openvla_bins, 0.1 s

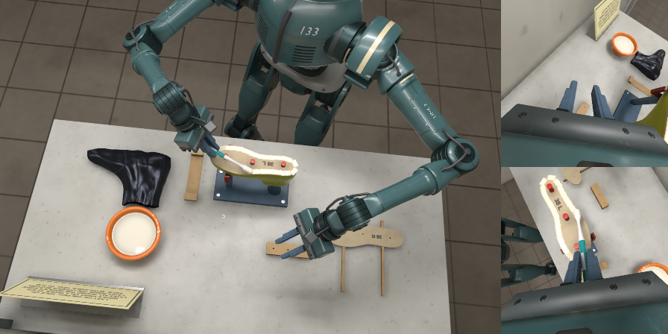R -99 -44 1163, 41 52 75, -36 85 -40, 12. L 82 199 1090, -69 46 56, -32 -89 33, 28. Base. Camera 1346, 4 -37 -93

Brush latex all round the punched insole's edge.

121 128 128 128 128 128 0 128 128 128 128 128 128 65 128 128 128
